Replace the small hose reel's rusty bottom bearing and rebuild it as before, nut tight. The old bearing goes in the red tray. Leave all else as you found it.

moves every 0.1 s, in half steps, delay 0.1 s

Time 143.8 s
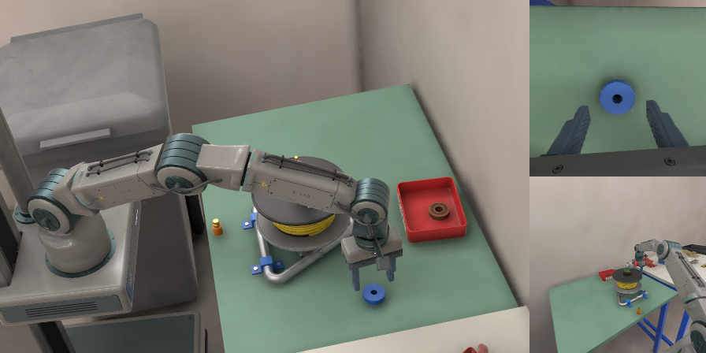C543 R520833518499600500403499475062e437757537

R499528498
R501540497
R501540497
R500536500
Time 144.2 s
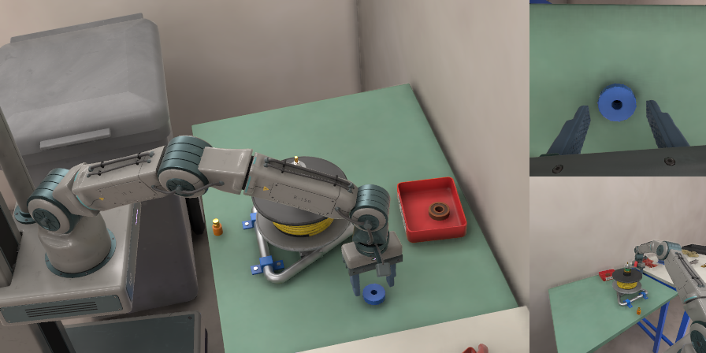C543 R520837518499600500403499475062e438759536

R498530501
R500516500
R500506500500500500460
R500500500500500500460
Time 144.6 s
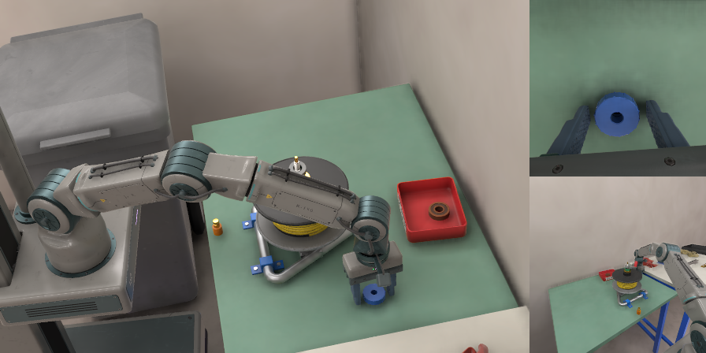C543 R520844518499600500403499475062e439761536

R500500500500500500460
R500498500500500500490
R500496500500500500490
R500478500500498500490
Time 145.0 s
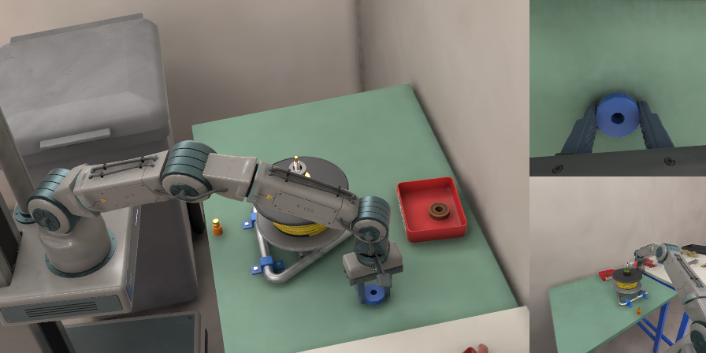C543 R520844518499600500403499475043e439761536

R498454501500496500500
R498424504500486500500
R493406509500476500500
R489396513500468500500
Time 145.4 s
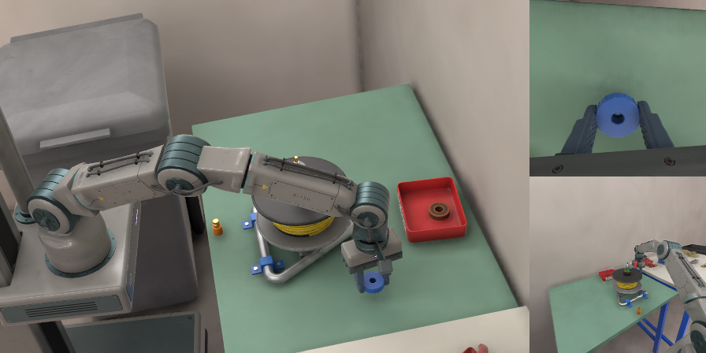C543 R520832518499600500405499468043e437758536

R485396521500464500500
R480398528500458500500
R474402534500454500500
R469404542500452500500
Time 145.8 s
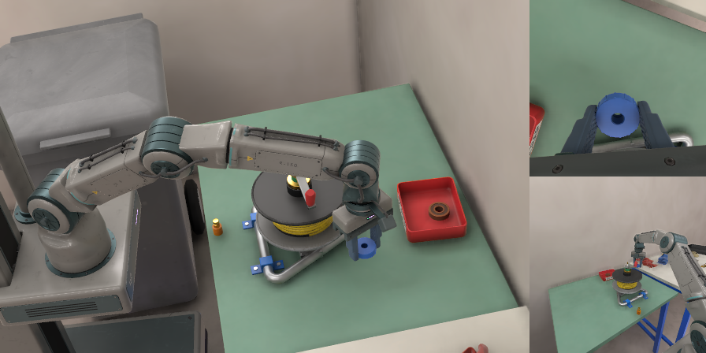C543 R516810523499600499418499443043e432748538

R466410548501452502500
R463414555501452502500
R458422558500450500500
R453428565500452500500
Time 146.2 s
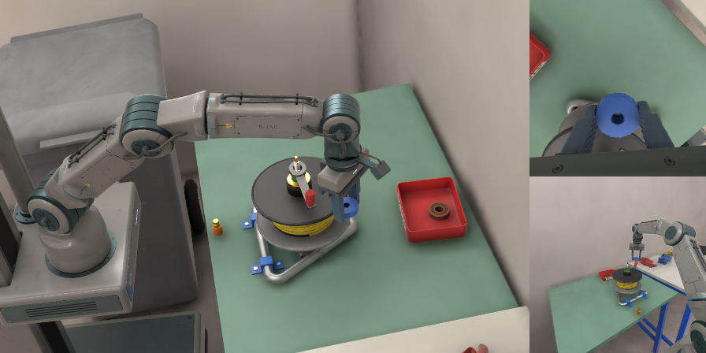C543 R510794532499600499440499420043e423736542

R449436570501454502500
R446448577501456502500
R442462579500458500500
R441482581500464500500
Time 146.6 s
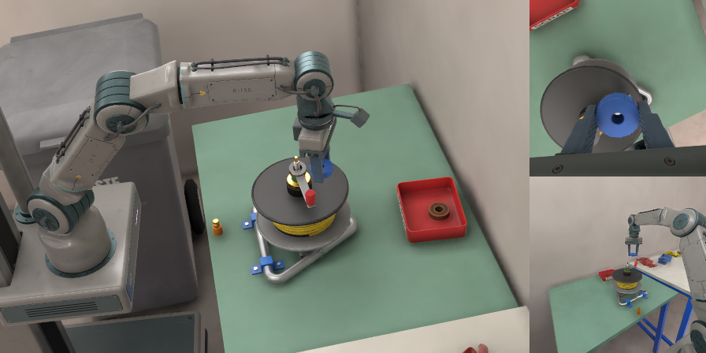C543 R498779550499600499475499403043e412725547

R444502578501470502500
R459516560501480502500
R473520537502488499500
R487514517
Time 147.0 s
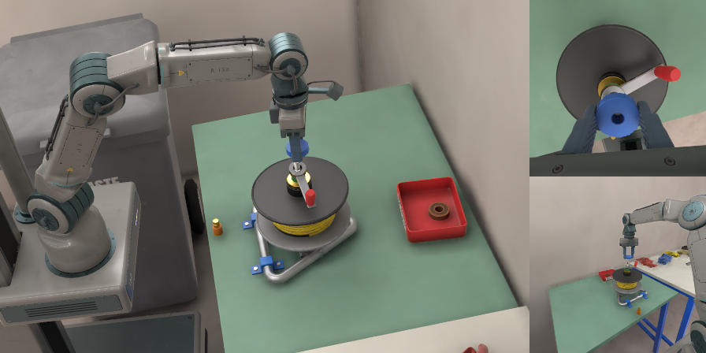C543 R487780564499600499494499400043e402718552

R496504505
hold
hold
hold
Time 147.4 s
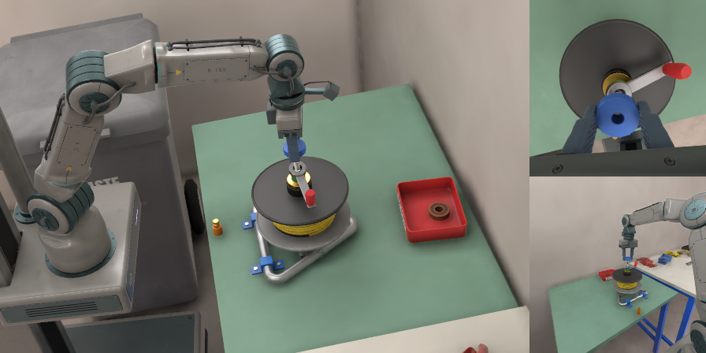C543 R486781565500600499496499400043e400717553

hold
R500512500
R500524500
R500532500
R500534500
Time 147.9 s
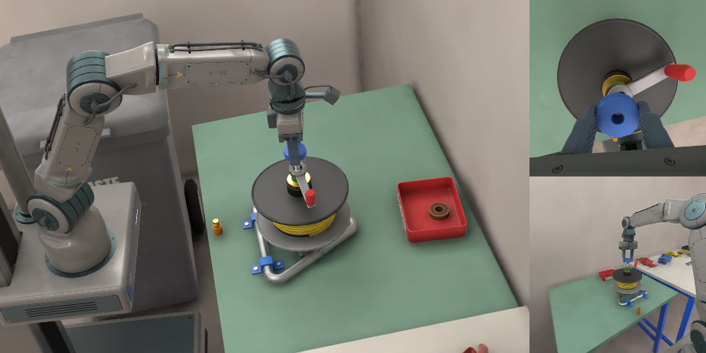C543 R486785565500600499496499400043e401717553

R500530500
R500524500
R499512498
hold
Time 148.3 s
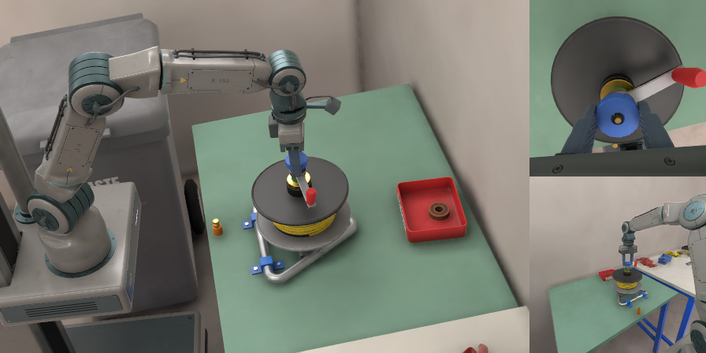C543 R487790565500600499495499400043e401718552

hold
R500502500501542502500
R500502500501586502500
R500502500501606502500
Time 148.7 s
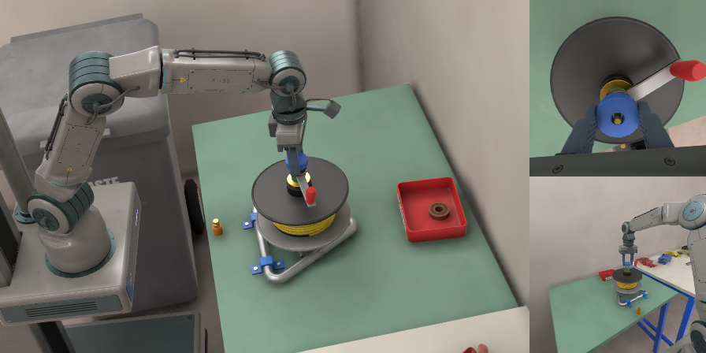C543 R487790565500600499475499403043e402718553

R500502500501608502500
R500502500500608500500
R500502500500606500500
R500502500501606502500
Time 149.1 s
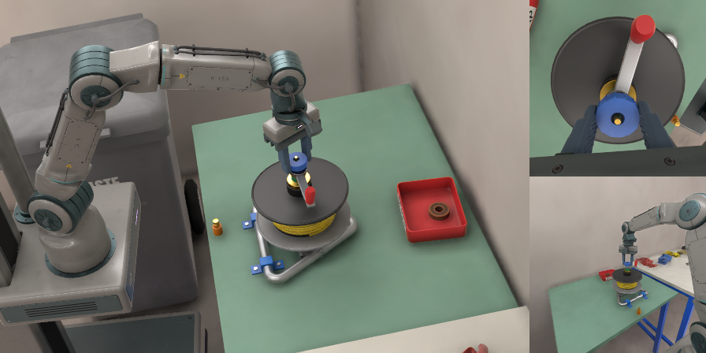C543 R487790565500600499414499449043e401717557

R500502500500606500500
R500502500500606500500
R500502500500606500500
R500502500500606500500
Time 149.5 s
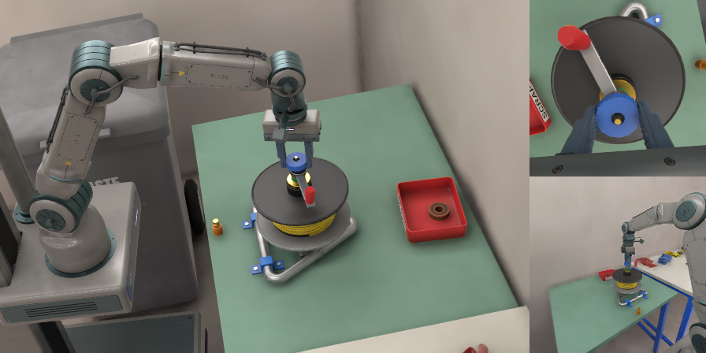C543 R487790565499600500403500525043e401716560

R500504500500606500500
R500504500500606500500
R500504500500606500500
R500504500500606500500
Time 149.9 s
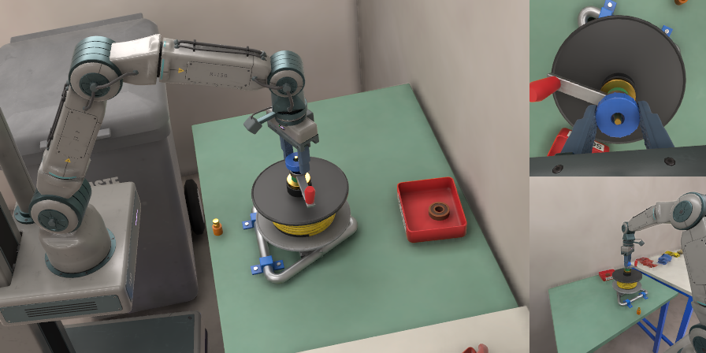C543 R487790565500600500449500586043e401716563

R500504500500606500500
R500504500500606500500
R500504500500606500500
R500504500500606500500
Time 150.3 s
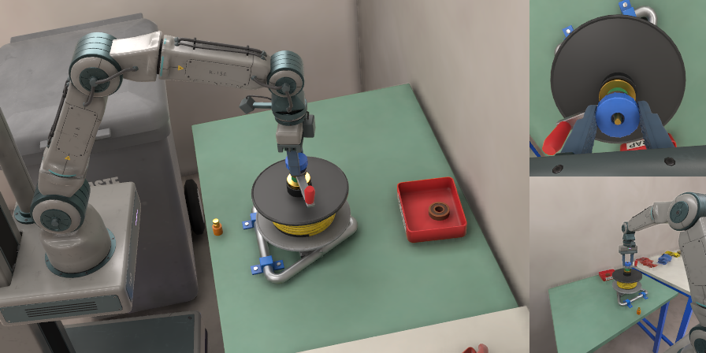C543 R487790565500600500525500597043e401716566

R500504500500606500500
R500504500500606500500
R500504500500606500500
R500504500500606500500
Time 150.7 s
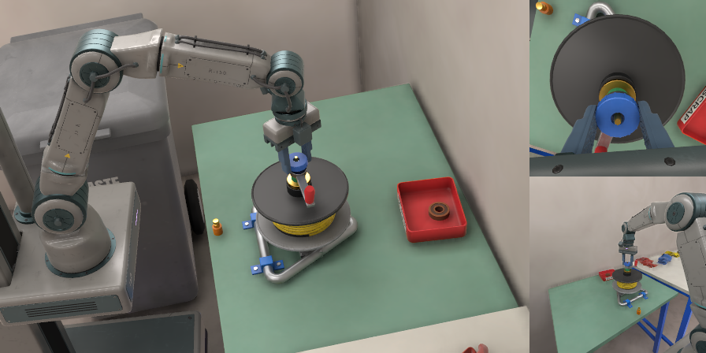C543 R487791565500600500586500551043e401716569

R500504500500606500500
R500504500500606500500
R500504500500608500500
R500504500500608500500
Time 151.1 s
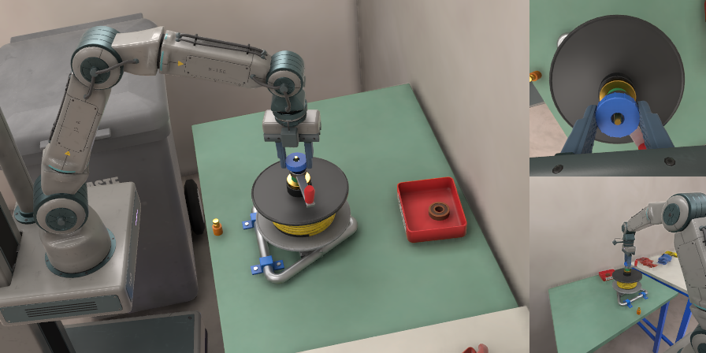C543 R487791565500600500597500475043e401716572

R500504500500606500500
R500504500500606500500
R500504500500606500500
R500504500500606500500
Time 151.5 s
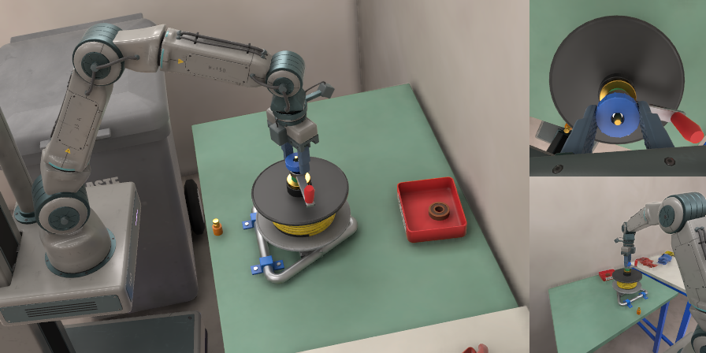C543 R486791565500600500550500414043e401717576

R500504500500598500500
R500504500500562500500
R500502500500524500500
hold
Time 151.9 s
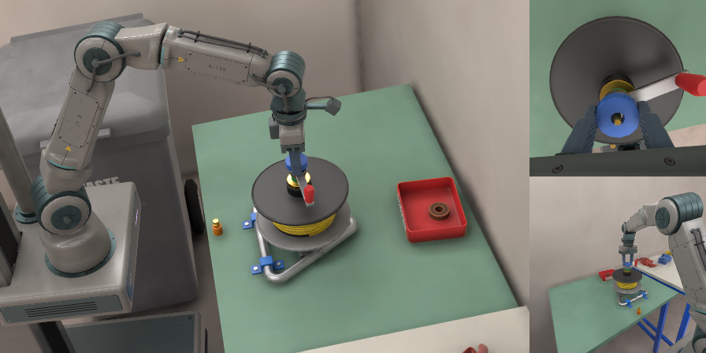C543 R486791565500600500496500400043e402718579

hold
R500504500500498500515
hold
R501502502
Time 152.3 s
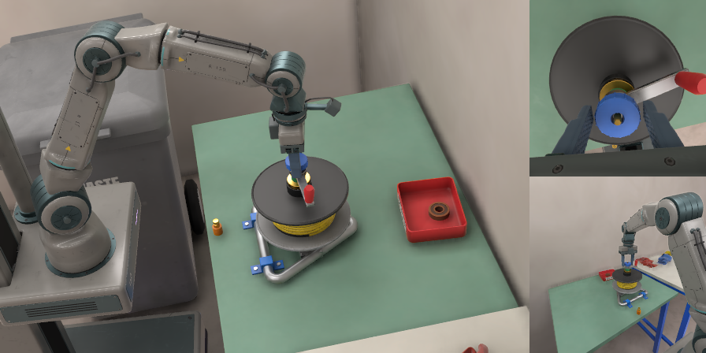C543 R486791565499600500495500400058e402718579

hold
R500498500500492500500
R500500500500456500500
R500500500500418500500
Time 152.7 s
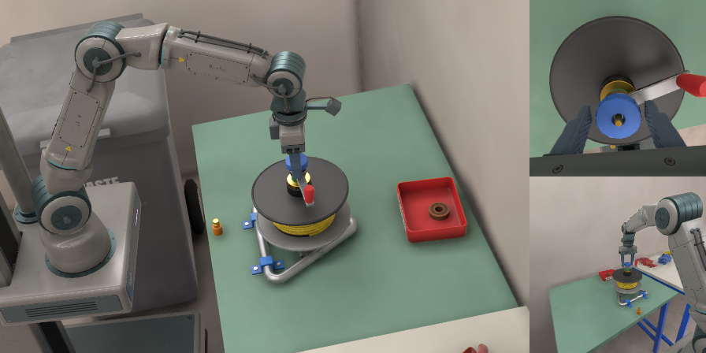C543 R487791565499600500502500400058e402718579

R500500500500398500500
R499498498500394500500
R499498498500394500500
R500500500501394502500
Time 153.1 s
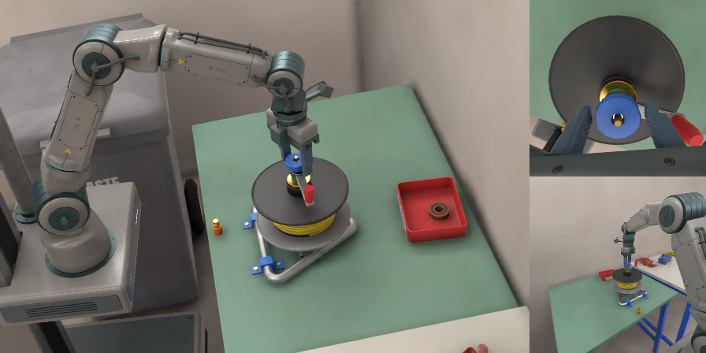C543 R486791565500600500569500427058e401717576

R500500500501394502500
R500500500500394500500
R500500500502394499500
R500500500502394499500
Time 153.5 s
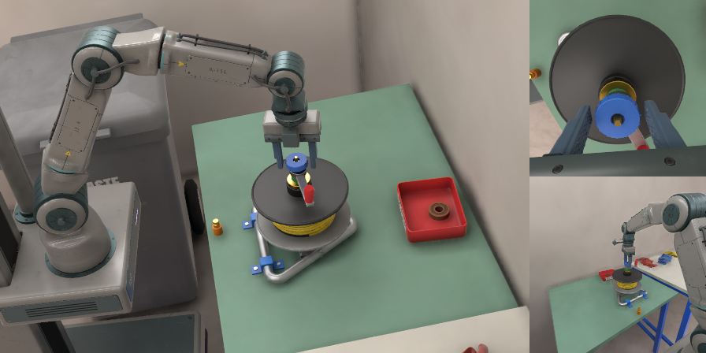C543 R486791565499600500600501497058e401717572

R500500500500394500500
R498498501500394500500
R500498500500394500500
R499500498500394500500
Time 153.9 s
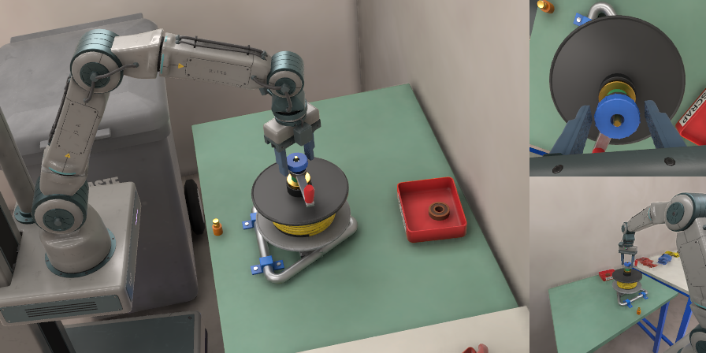C543 R486791565499600500573500569058e401716569

R500500500500394500500
R500500500500394500500
R500500500500394500500
R500500500500394500500
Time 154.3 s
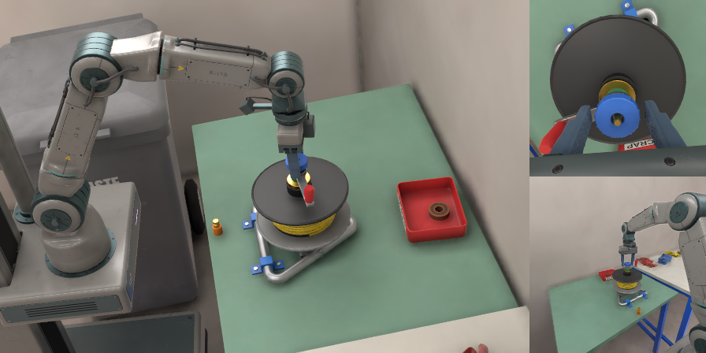C543 R486791565499600500503500600058e401716566

R500500500500394500500
R500500500500394500500
R500498500500396500500
R500498500500402500500
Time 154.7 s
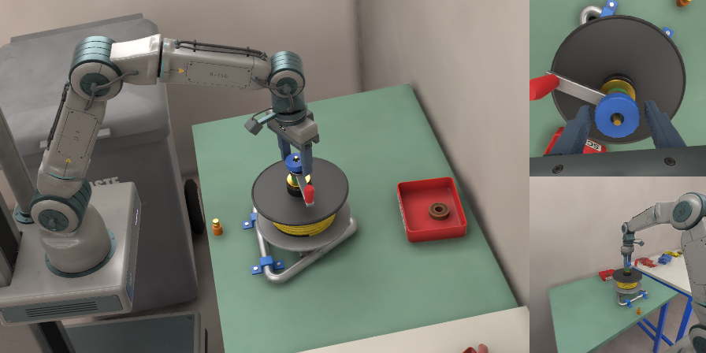C543 R486791565499600500431500573058e401716563

R499500498500438500500
R499500498500476500500
hold
hold
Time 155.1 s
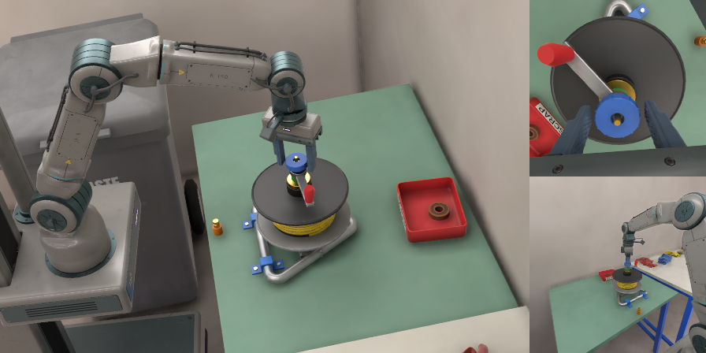C543 R486791565499600500409500542058e401716561

R500500500500502500460
R500500500500502500460
R500500500500500500460
R500500500500500500490
R500500500500508500490
